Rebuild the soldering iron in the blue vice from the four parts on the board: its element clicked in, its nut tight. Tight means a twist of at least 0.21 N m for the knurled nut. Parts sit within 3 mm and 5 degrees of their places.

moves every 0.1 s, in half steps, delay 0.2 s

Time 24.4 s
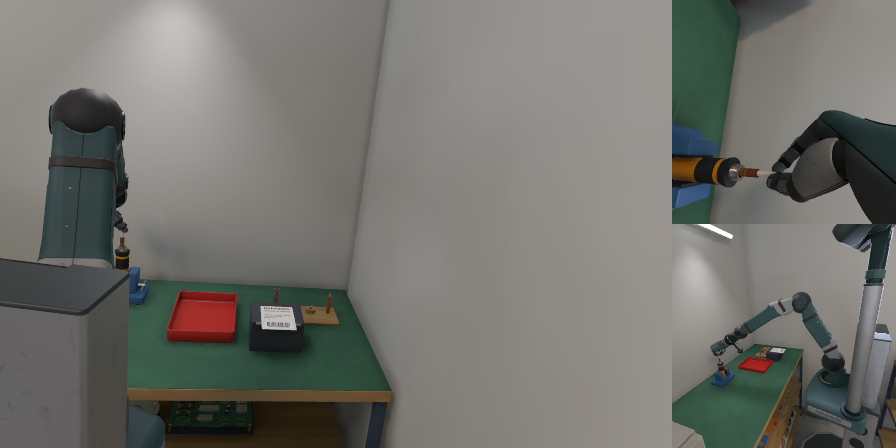C514 R376601558529577557419488557000t515538624i517554626m506545563e411524438

R500508500
hold
R500502500t503511497
hold
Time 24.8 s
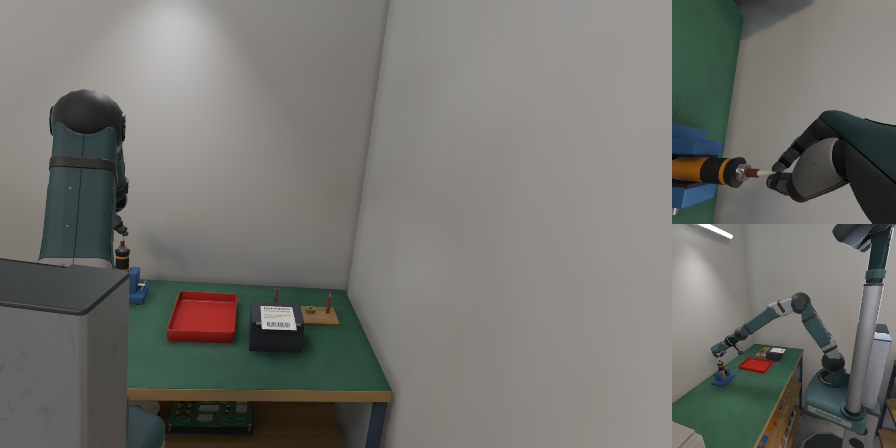C514 R376603559529577557419488557000t515538624i517554626m506545563e410524439

hold
R500502500t501505498i501494498
Rt499500500i500499500
Rt500498500i500502500
R500500500t500496500i499504500
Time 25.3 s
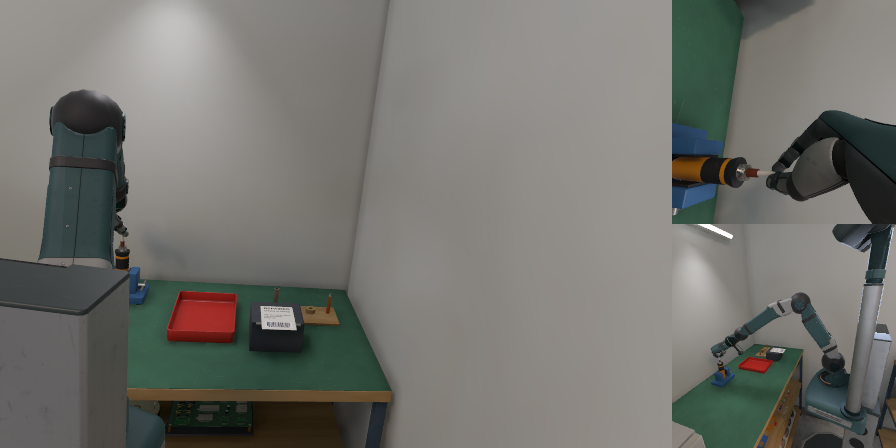C514 R376603559529577557419488557000t515538625i517554626m506545563e410524439

R500498500t501491499i499510499m500500502
R500494500i499510499m500500504
R500484500t500495500i499506500m500499504
R500472500t500499500m500499507
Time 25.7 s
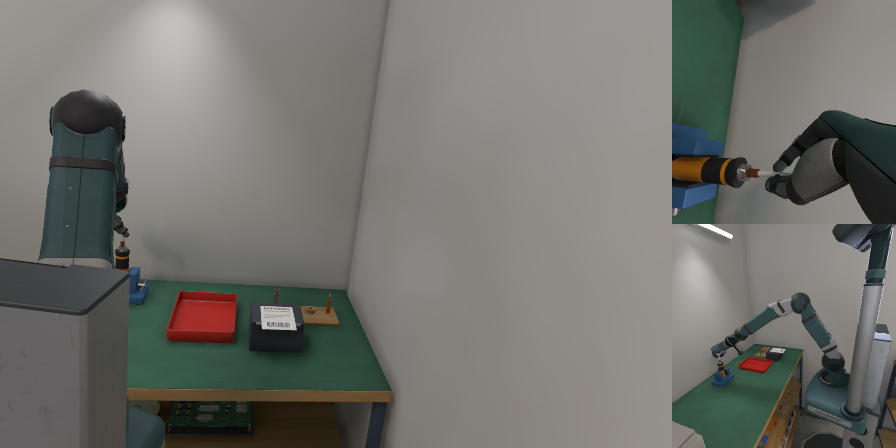C514 R376603559529577557419488557003t515534624i516558626m506545563e410524439

R502460498m500500504
R507456495m500501504
R514470488498500498500m500500502
R521488485496500497500m500500502
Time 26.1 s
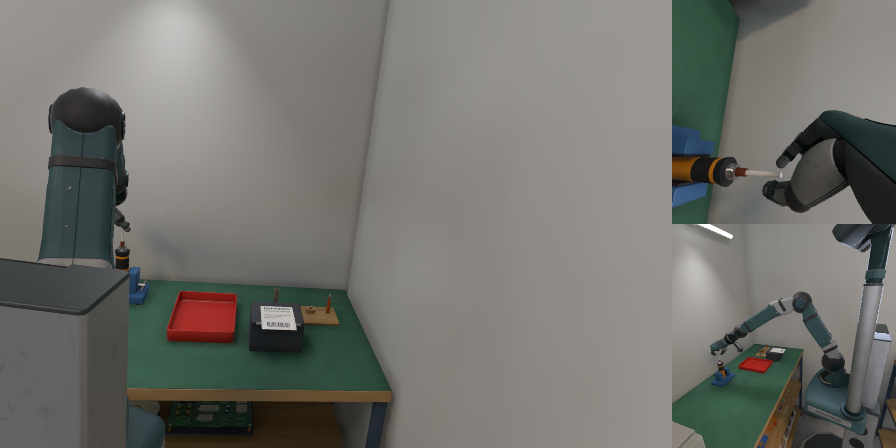C514 R376598558529577557419488557010t515529624i515565626m506544570e411523437

R516498490496502497500m500500502
Rm500500502
R502500500
hold
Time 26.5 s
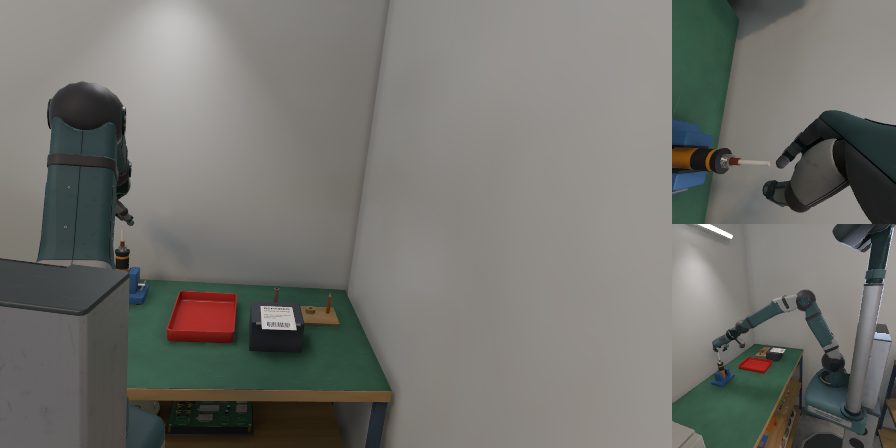C514 R379594556530577556419490558010t515529624i515565626m506544572e413521434

R502502500
R502508500
R500516500
R500518500
R500518500
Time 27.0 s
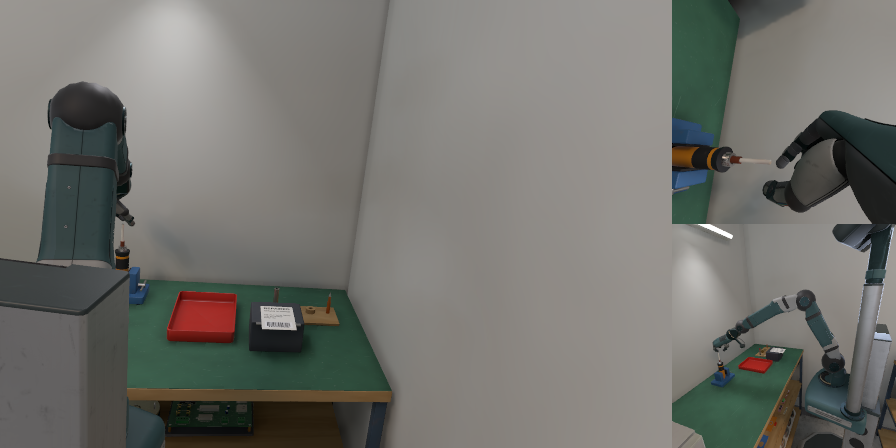C514 R380595556531577555419490558010t515529624i515565626m506544574e413521434

R500520498
R500522500
R500524500
R502524500i501498499
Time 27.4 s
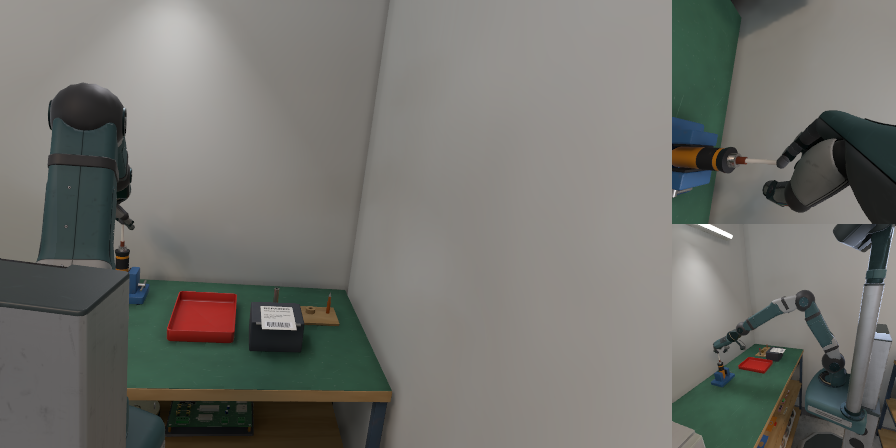C514 R380597556530577556419489558010t515529624i515565626m506544574e412522435

hold
R502522502
Ri501497500
hold
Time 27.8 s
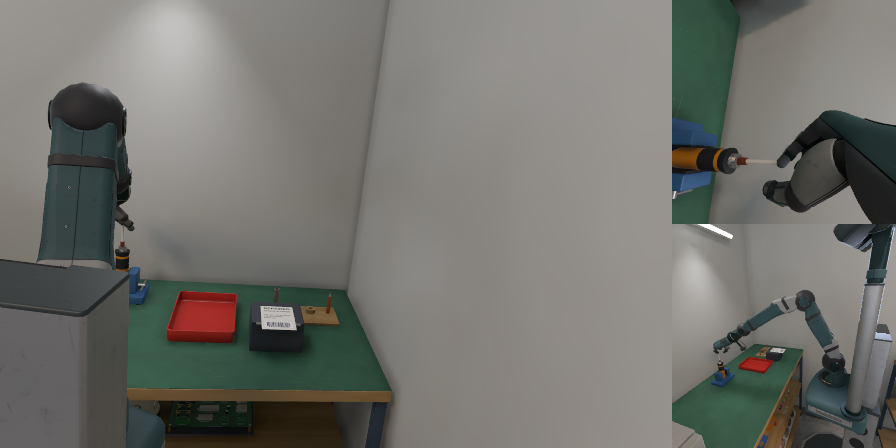C514 R380597556530576557419488558011t515529624i515566625m506544574e412522435

R502518500i501500500
R504496501t500505499i501496499m500500499
R514474502t500499501i500500501m500500501
R546470506498508498500
R578480505498514500500t500497501m500500501
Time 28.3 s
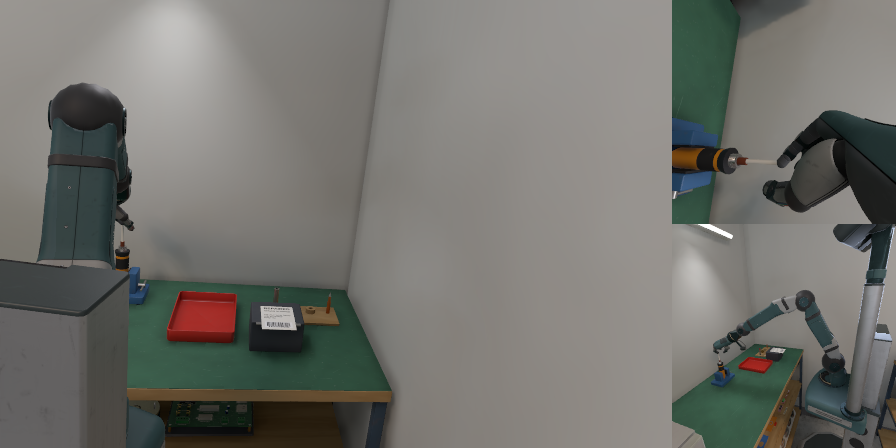C514 R380597556530577556419489558009t515530624i515565625m506544574e412522435

R600504507498518500500t500499500
R608522510500518500500
R610528510500520500500
R612530509500520500500
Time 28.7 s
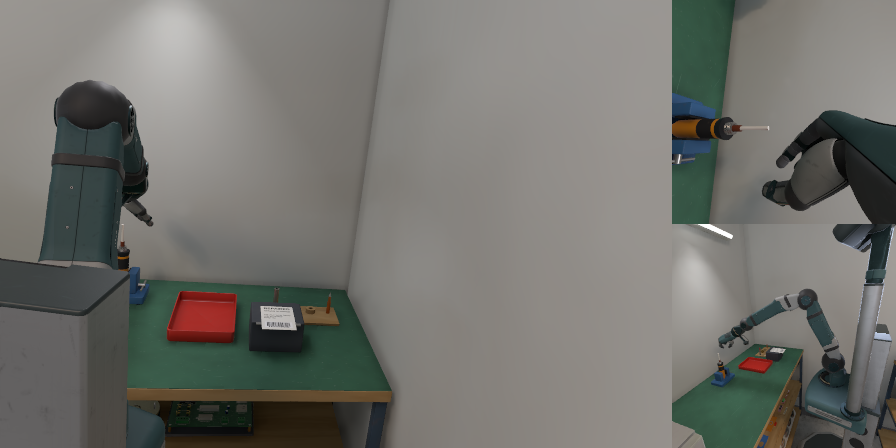C514 R394594557535578552425490565011t515529625i515565626m506544575e416520433

R612530509500520498500
R612530509500520498500
R612530509500520498500
R612530509500520500500
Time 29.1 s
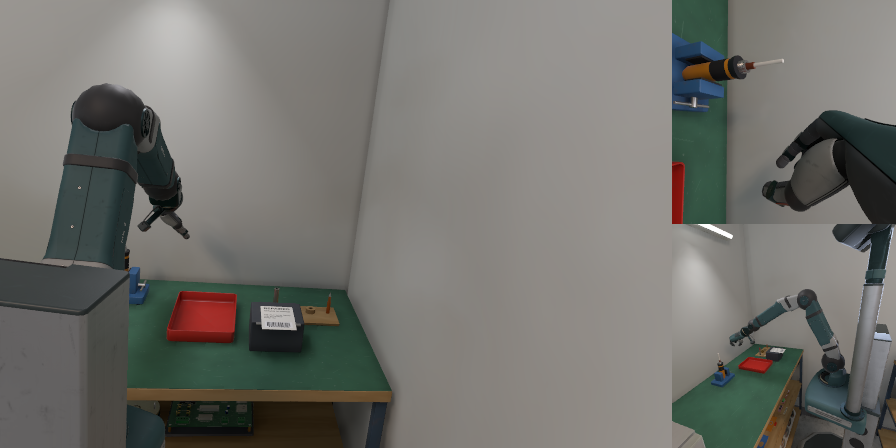C514 R416600559542578547435490575011t515528625i515565626m506544575e421521435

R612530509500520500500
R614528509500518498500
R612528509500518498500
R612528509500518500500
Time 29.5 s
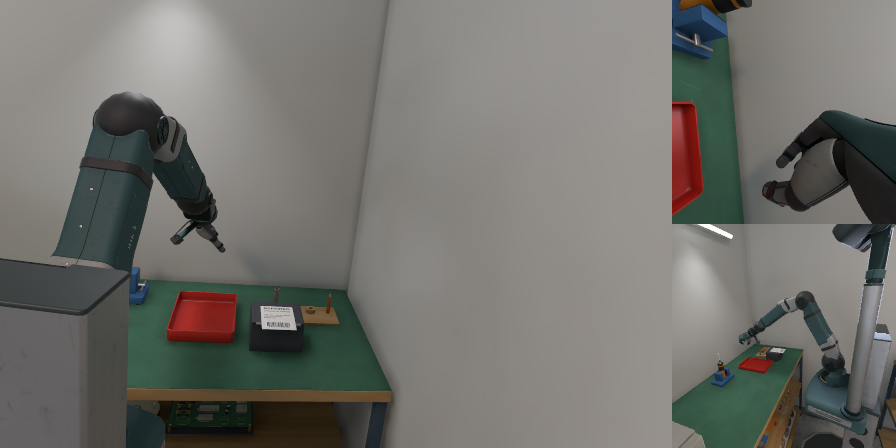C514 R439606561548578540446490584011t515528625i515565626m506544575e427523440

R612530509500518500500
R612530509500518500500
R612530509500518498500
R612530507500516498500
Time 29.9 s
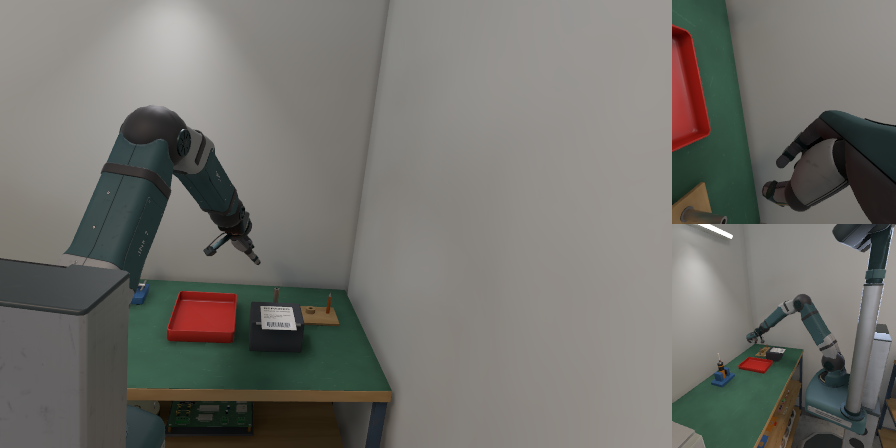C514 R463612563554578533458491590011t515528625i515565626m506544575e434528446

R612530507500516498500
R610528508502516500500
R606528508502516500500
R598526506500514500500
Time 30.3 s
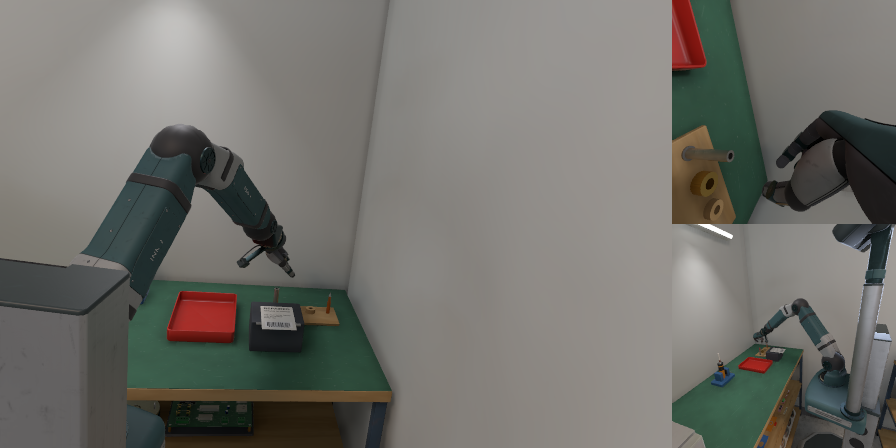C514 R486619565558578526469491595011t515528625i515565626m506544575e442534452

R584522506500510498500
R566518505500508498500
R540510501
hold
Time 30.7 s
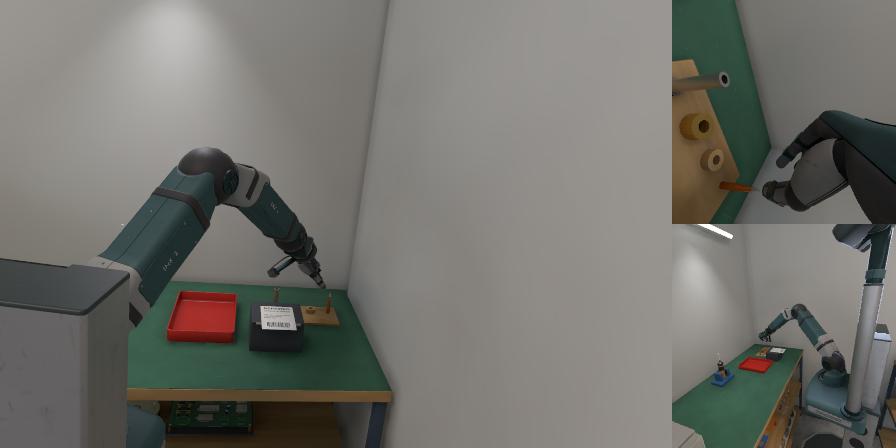C514 R506624566560578520479491597011t515528625i515565626m506544575e451543457

hold
R500498500502500500500
R500500500
hold
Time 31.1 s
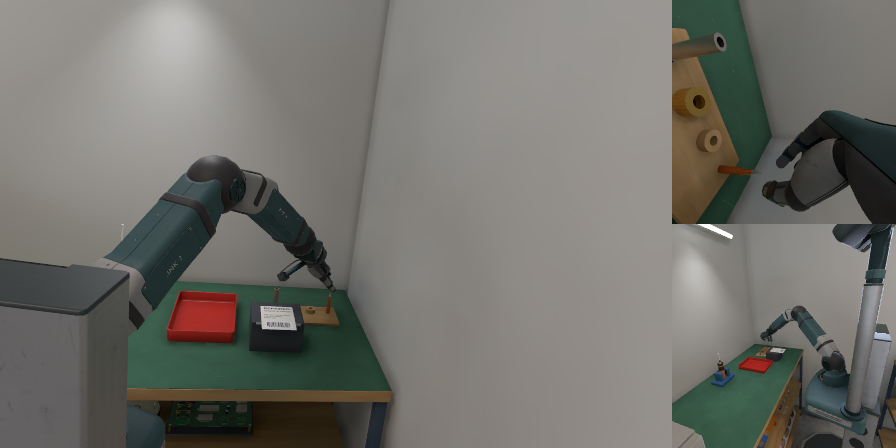C514 R511626566561577519481491598011t515528625i515565626m506544575e453545458

R500502500500500500500
R500520500
R500540500
R500546500
